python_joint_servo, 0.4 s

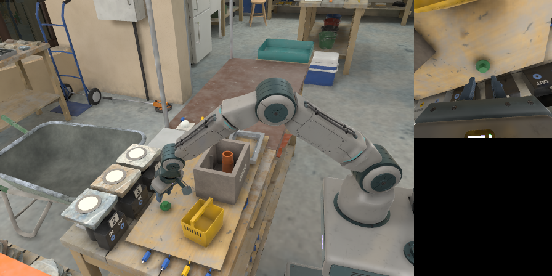R joints -16 47 -8 85 -11 31 43, 713 80 83, 34 -14 -93, 39 92 0, 36. Torso joints 529. Base. Camera 303 783 867, 26 -78 -57, -96 -28 -6
arm.servo_j([-0.287, 0.815, -0.148, 1.484, -0.195, 0.542, 0.751])
arm.gripper.move(0.036)
torso.move(0.529)
base.move(0.000, 0.000, 0.000)

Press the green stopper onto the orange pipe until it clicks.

arm.servo_j([-0.295, 0.874, -0.158, 1.488, -0.195, 0.481, 0.768])
